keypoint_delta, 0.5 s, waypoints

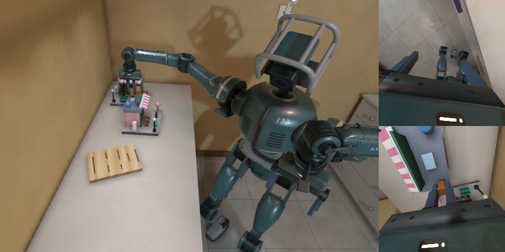R -279 664 1184, 1 100 -1, -100 1 0, 17. L 310 514 389, 0 100 0, -73 0 68, 110. Base. Camera 1624, 5 60 80, 100 -7 0

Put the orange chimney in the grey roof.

R499504500492501501506500501 L500500500 B500500500
